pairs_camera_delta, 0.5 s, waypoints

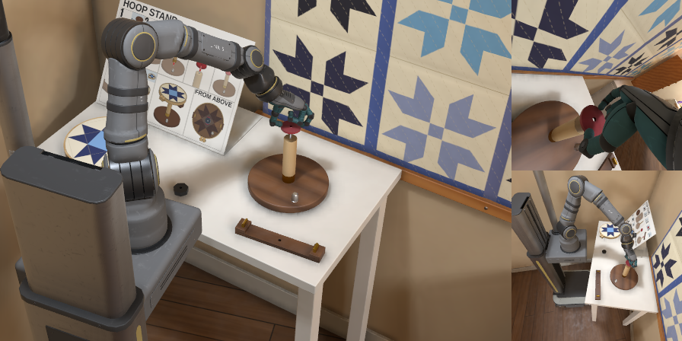R 82 -100 1986, -1 75 66, 100 2 0, 25, tips 13 14 91, 13 65 92, 6 38 53. Base. Camera 1425, 1 -75 -66

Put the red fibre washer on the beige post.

position x=+0 y=+11 z=+10 rotation rx=+0.2 ry=-0.5 rz=-0.7 grip=-15 thumb thumb_x=+0 thumb_y=+12 thumb_z=-3 index index_x=+1 index_y=-12 index_z=-4 middle middle_x=+0 middle_y=+0 middle_z=+0 | base forward=+0 left=+0 turn_left=+0.0
